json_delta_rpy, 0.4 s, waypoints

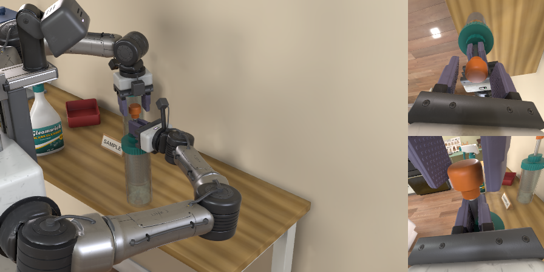R 508 214 256, -15 99 0, 99 15 0, 11. L 507 212 316, 0 0 -100, 98 -22 0, 54. Base. Camera -242 -1008 1061, 55 67 -51, 78 -63 1

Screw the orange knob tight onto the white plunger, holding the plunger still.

{"right": {"position": {"x": -0.1, "y": -0.1, "z": 0.1}, "grip": 0.00}, "left": {"position": {"x": 1.0, "y": -0.6, "z": -0.2}, "rotation": {"roll": 0.0, "pitch": 0.0, "yaw": 32.3}, "grip": 0.14}}
